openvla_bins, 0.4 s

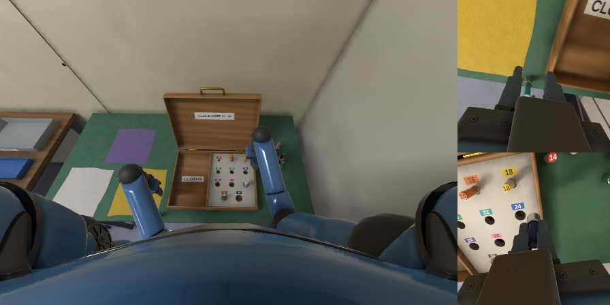R 126 46 831, 1 49 87, 100 0 0, 15. L -336 186 765, 0 50 87, 100 0 -1, 35. Base. Head 0 60. Camera 874, 0 -50 -87

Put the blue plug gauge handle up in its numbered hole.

104 151 149 128 128 128 1 128 128 128 128 128 128 94 128 128 128 128 128
